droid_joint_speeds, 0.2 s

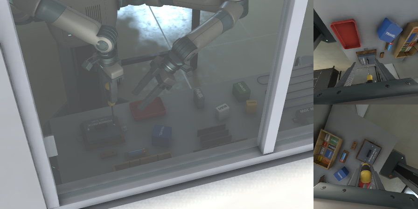R joints 134 5 -128 95 -42 63 134, 560 14 186, -1 -1 -100, -95 -32 1, 29. L joints 100 53 -98 113 120 -53 -39, 554 118 135, 0 -66 -75, 100 0 0, 70. Torso joints 598. Base. Camera 1875 -185 1446, -68 19 -70, 28 96 -1

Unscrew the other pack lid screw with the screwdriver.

[-0.02, 0.00, -0.02, 0.02, -0.02, -0.03, 0.02, 1.00, 0.00, 0.00, 0.00, 0.00, 0.00, 0.00, 0.00, 0.45, 0.000, 0.000, 0.000, 0.00]
